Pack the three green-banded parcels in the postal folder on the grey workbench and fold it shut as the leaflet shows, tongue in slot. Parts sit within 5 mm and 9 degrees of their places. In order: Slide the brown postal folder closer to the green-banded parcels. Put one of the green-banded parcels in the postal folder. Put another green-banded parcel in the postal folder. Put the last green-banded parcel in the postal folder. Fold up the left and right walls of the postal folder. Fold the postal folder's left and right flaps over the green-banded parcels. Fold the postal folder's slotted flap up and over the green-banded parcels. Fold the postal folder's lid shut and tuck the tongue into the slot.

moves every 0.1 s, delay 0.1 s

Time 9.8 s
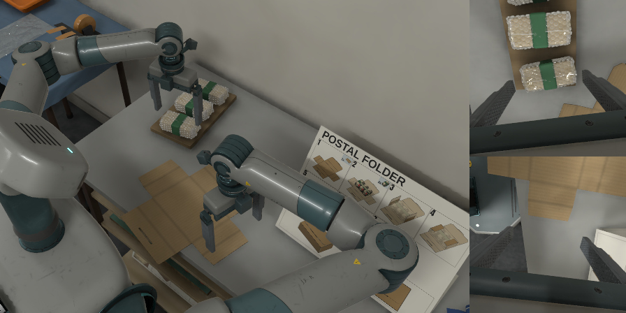C549 R499763423500600500578500562128e565706371 L458773531500600500588500453128e375711514

L501533498
L500532499
L500522499
hold
hold
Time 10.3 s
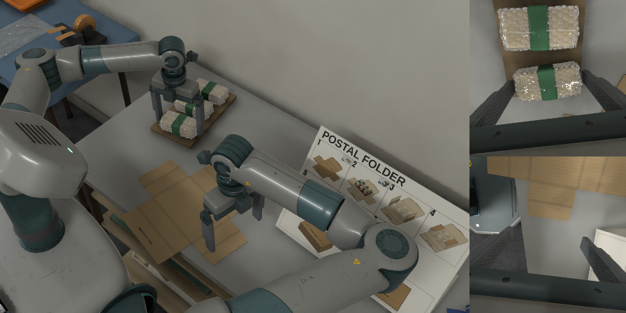C549 R499764423500600500578500562128e565706371 L459785531500600499590500457128e376716513

R500499499
hold
hold
L500499499501500500479
hold
hold
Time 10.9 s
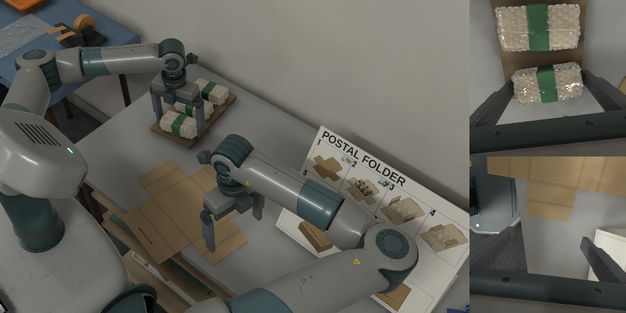C549 R499763423500600500578500562128e565706371 L459785531500600500590500457112e375716513

hold
L500492498
L500479498
L501464495500503500500
L503451488500508500500
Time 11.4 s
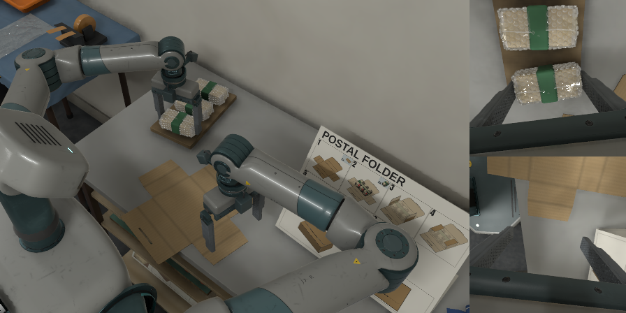C549 R499763423500600500578500562128e565706371 L459780531500600500590500457112e375714514

L506454473500518500500
L510467456500530500500e509488503
L513483443500539500500e512495502
L515493437500544501500e518499502
L516497434499546501500
